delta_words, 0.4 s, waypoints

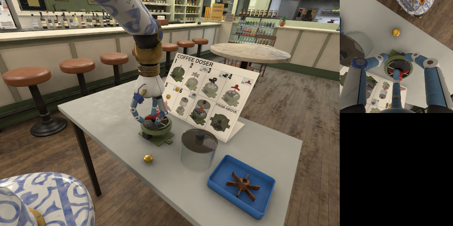R -49 308 458, 1 100 1, -75 1 67, 44, tips 0 -30 146, 26 15 147, -26 15 146. Base. Camera 1280, 2 53 85, 100 -4 0

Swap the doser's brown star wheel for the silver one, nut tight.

R left 5 down 55 near 46 tipnear 1 ccw 21t500500500i499499500m501499500 B500500500
